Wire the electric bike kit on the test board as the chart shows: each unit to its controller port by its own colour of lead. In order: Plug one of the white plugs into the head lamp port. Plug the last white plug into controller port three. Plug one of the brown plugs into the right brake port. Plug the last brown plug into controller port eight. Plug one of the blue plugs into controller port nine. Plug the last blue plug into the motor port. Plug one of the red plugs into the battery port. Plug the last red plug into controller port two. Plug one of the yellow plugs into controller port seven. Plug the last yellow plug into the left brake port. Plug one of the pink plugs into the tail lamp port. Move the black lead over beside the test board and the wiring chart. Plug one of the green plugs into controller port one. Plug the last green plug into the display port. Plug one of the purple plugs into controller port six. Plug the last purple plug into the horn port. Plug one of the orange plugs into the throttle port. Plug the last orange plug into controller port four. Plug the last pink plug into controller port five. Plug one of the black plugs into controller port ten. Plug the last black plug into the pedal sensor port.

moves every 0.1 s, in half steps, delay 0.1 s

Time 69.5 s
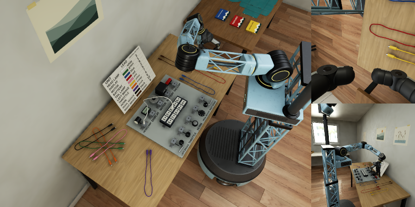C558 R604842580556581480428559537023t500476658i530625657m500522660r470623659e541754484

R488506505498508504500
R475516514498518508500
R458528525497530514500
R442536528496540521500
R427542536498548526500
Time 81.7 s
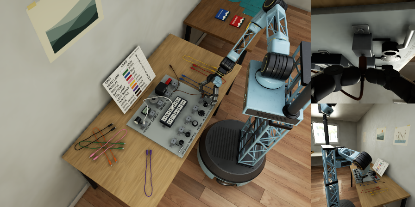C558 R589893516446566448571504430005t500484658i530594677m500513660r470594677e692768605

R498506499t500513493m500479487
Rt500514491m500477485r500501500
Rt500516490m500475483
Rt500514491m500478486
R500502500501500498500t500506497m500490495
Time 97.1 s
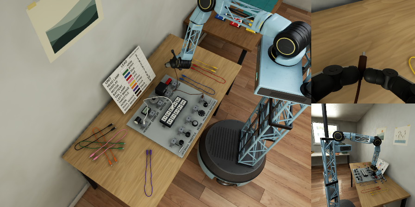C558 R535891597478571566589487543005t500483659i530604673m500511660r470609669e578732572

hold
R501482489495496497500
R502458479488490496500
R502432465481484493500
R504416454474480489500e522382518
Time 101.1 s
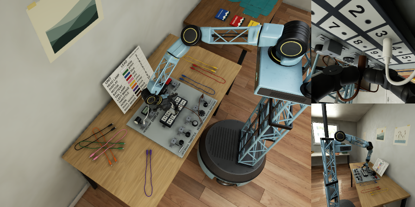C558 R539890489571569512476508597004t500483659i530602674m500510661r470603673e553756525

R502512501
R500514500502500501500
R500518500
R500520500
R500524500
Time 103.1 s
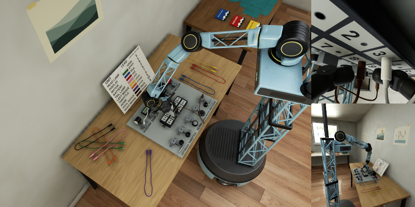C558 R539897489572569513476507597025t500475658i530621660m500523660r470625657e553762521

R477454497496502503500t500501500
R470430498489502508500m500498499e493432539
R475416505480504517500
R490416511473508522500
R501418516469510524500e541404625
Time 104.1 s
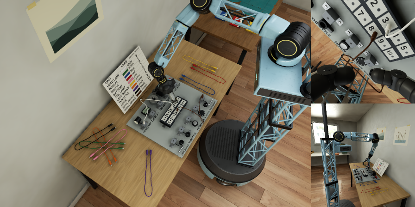C558 R533862491544587477479535591023t500476658i530622660m500522660r470625657e567721560

R529448553474530536500e582374568
R534482574490534540500
R545510587503532538500
R544522588510528532500e536432512
R540530579513524527500e495430475
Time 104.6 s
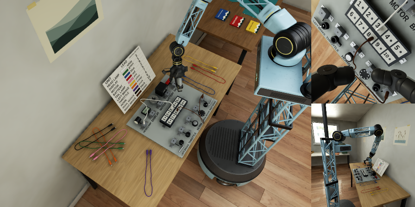C558 R540852506505591458488542590022t500476658i530622660m500522660r470625657e589697580

R537528571517522524500
R539524577519520524500
R541520582519520524500e438458425
R543522590522520527500e450486445
R545526596525522529500e464518470
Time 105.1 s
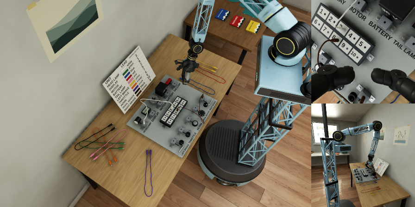C558 R551859527476593472498528596022t500476658i530622660m500522660r470625657e583683569

R546546594529522531500e485562510
R544566584531522532500e496602534
R535580563528518528500e489626526
R523582539525514525500e483632511
R517584527525514522500e485636503
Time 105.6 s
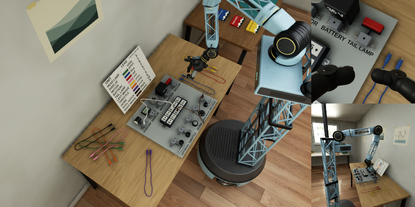C558 R561873550449586501512506599022t500476658i530622659m500522660r470625657e580700572

R517584527524512519500
R517582527522510518500e509634505
R513568518518508516500
R511552513514508512500
R506530505508504506500
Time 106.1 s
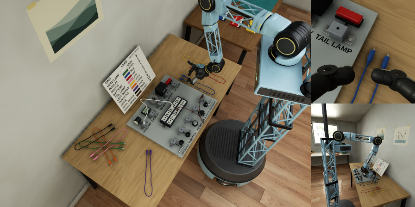C558 R565893558436574521521490597022t500476658i530622659m500522660r470625657e580733573

hold
R500502500502502501500
hold
hold
R495506513
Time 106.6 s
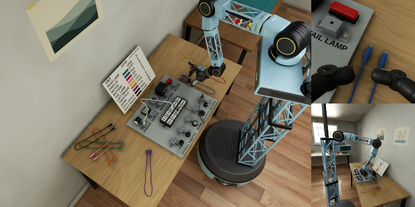C558 R565896559435571526523487596022t500476658i530622659m500522660r470625657e580740573

R490514528
R485522546
R482528556
R483530554
R485530542
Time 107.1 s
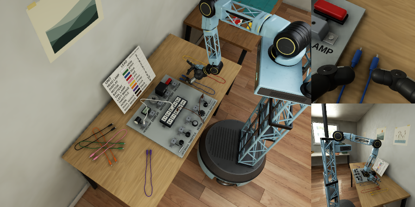C558 R562901568435571526523487596022t500476658i530622659m500522660r470625657e582741574

R491528522498500499500e511518506
R497524510e512520506
R501520503500500500500
R500514500
R498508499
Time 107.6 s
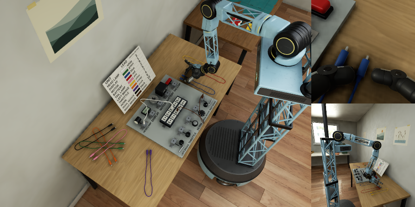C558 R560908574435571525523487597022t500476658i530622659m500522660r470625657e585746575

hold
Rt500499501
Rt500498501
Rt500500501i500503497m500498500
Rt500504501m500495500
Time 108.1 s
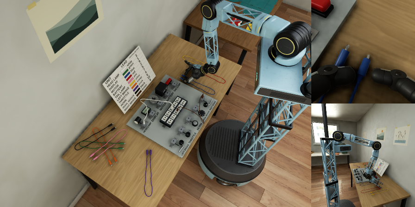C558 R560909574435572524523488597022t500477657i530622659m500522660r470625657e585747576

Rm500495500
Rt500504500m500495500
Rt500499500m500495500
Rm500495500
Rm500495500
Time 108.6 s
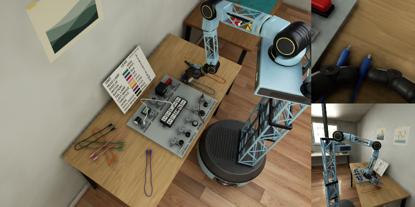C558 R560909573435572524523488597013t500479658i530621660m500515660r470625657e585747576

Rm500495500
Rm500495500
Rm500495500
Rm500495500
Rm500498500
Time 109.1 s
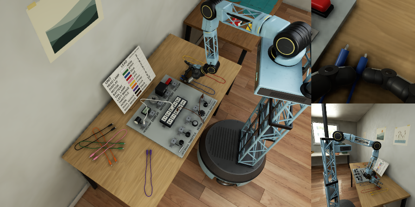C558 R560909574435572524523488597007t500478657i530621660m500508660r470625657e585747576

Rt500508497i500502498m500491494r500497503
Rt500514494i500498501m500482487r500493506
R500500500t500519491i500495504m500476482r500493506
R501486503i500493505r500492506
R499468502i500495504m500475482r500492506
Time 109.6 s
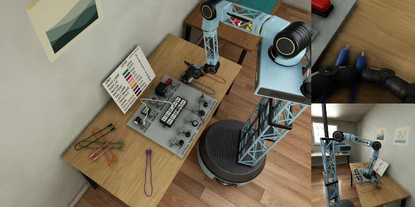C558 R560909574435572525523488597005t500479658i530616665m500507660r470621660e585747575

R500444500i500497502m500476483r500492506
R501430498t500514493i500498501m500481488r500492505
R500436500t500511494i500498501m500485491r500492505
R500454500t500512493m500483489r500492505e501456507
R500476500t500514492i500504498m500480487r500492505
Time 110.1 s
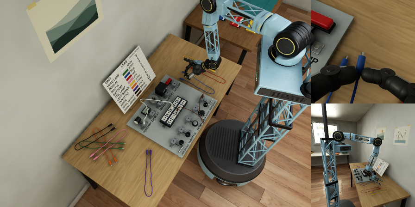C558 R560895574435572525523487596005t500480659i530604673m500507661r470608669e582733576

R500492500t500513492m500481487r500492505
Rt500510494i500504498m500486491r500492504
hold
R500500500
R498488495499498497500i500501499r500497501
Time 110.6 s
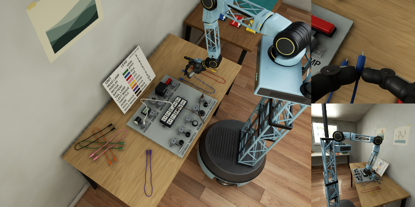C558 R560892574435571525523487596005t500480659i530607671m500507661r470597676e583730577

R498470487496496491500
R495450479493492483500t500511494m500485490r500499500
R492432471491490477500e472388472
R489420465492488473500t500513493m500481488e471372460
R490416463491486470500t500515492m500479486e472364449
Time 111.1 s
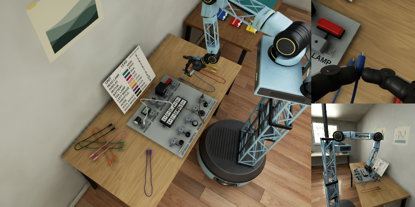C558 R559882570441579519517489598004t500480659i530603673m500507661r470594676e578715573

R490414463492486469500t500517490m500476483e481362445
R490412463492486469500t500518488m500474481e487364439
R489410460493484467500e482368418
R488410458493484465500t500519487e477376398
R486414450494482463500e483386394
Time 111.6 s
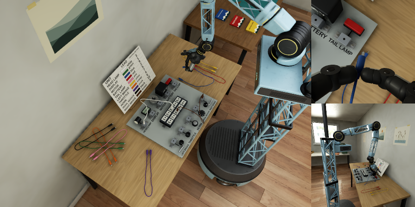C558 R557860560463593506502494600004t500479660i530603673m500506661r470594676e573680557

R483418442495480461500e502398418
R482438423497480458500
R477466402499478454500
R473490384501476455500t500521486m500475482
R471504379504476454500e462530460
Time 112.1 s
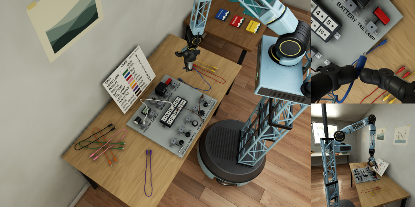C558 R554842541497600499484500599003t500479661i530603673m500505659r470594676e571659537

R476528390504476453500t500517490m500481488e442564456
R478552407504474453500e428598451
R482568423505474455500m500483488
R485570434508474459500m500483488
R488568442511474463500
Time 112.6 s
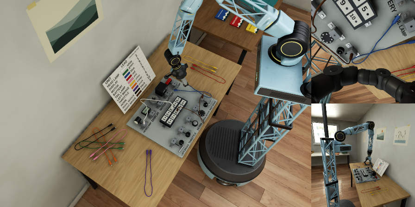C558 R548851515537593507463508593000t500483659i530603673m500500657r470594676e556677525

R493546462509484475500m500484488
Rt500512492i500501500m500489492r500492503
Rt500508494i500498501m500494495r500491503
R504498502500500500500t500504496i500496502m500500499r500491503
Rt500502497i500498501m500502500r500498501
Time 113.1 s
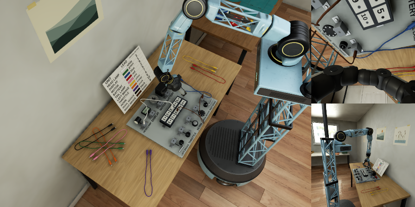C558 R546861508552584517454511588000t500484658i530603674m500501656r470589678e547694515

Rt500497499i500509494m500510503r500515494
Rt500491501i500520486m500519504r500531484
Rt500489502i500517488m500521504r500533481
Rt500492501i500512491m500514502
Ri500509492m500506501r500512490
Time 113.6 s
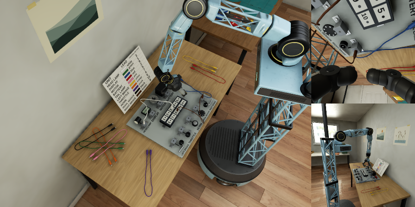C558 R546861507552584517454511588018t500477658i530616664m500518659r470613666e547694515

Rt500499499m500501500
Ri500504496r500503497
R501502503498502504500t500501500m500499500
R502508510496504512500
R503518520495510522500
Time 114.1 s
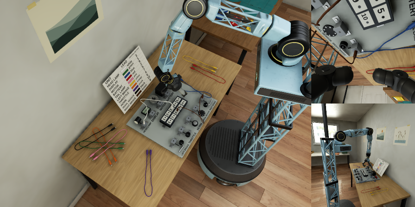C558 R546861507551584516454511588027t500474658i530624657m500524660r470625657e547694516

R509526530491514534500t500501500m500499500
R509530534490516540500t500501500m500499500
R507528533490516540500
R508528529491514538500
R508526527494514537500
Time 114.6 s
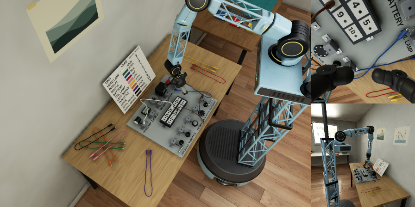C558 R548868514527596506463505593024t500475658i530624657m500523660r470625657e551688523

R509526525495512536500
R509524523496510534500e471518404
R507524522496510534500e472532411
R507524526498510535500e477548436
R508530531498512538500e481560472
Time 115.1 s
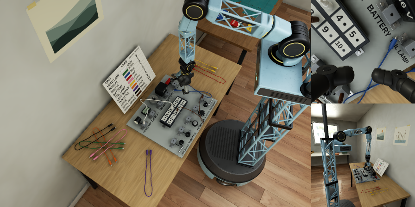C558 R549875520496600499472500596024t500475658i530624657m500522660r470625657e546691508

R509534534500512543500e488574514
R510536537501512546500e498584555
R512540538502512548500e510600589
R511542540503512551500
R512542538503512551500e523630582
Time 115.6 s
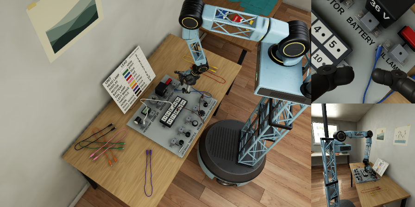C558 R550884529460592501484492598024t500475658i530624657m500522660r470625657e545710516

R512542533505510550500e528636571
R511536531506510544500e531624557
R509528523505506534500
R504518513502504522500
R504510505
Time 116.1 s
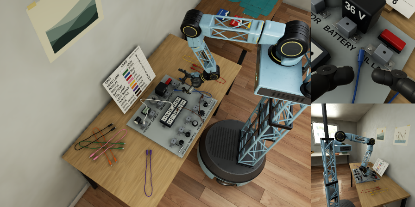C558 R552893537429569509497484599024t500475658i530624657m500522660r470625657e551740531

hold
R500500500501500503500
hold
hold
R485512499
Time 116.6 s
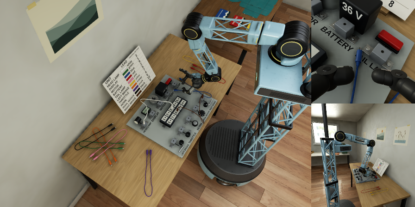C558 R552894538425566510499483599024t500475658i530624657m500522660r470625657e553744533

R469522499
R458532498498502499500e501508498
R455538499e508514511
R469536499e510518515
R486530502e510520512
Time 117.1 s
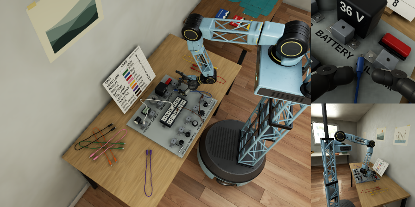C558 R544900538426566510500484599024t500475658i530624657m500522660r470625657e553747533

R496524500e506516505
R498518499e504516500
R496512500500500500500e503510499
Re502504501
hold
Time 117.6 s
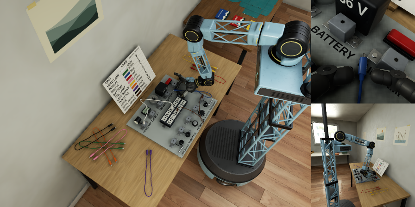C558 R543906538426566510500484599022t500476658i530624657m500521659r470625657e555751535

Rm500502502
Rt500501500m500500501
Rt500504501m500496501
hold
Rt500504500m500495500
Rt500504501m500495500
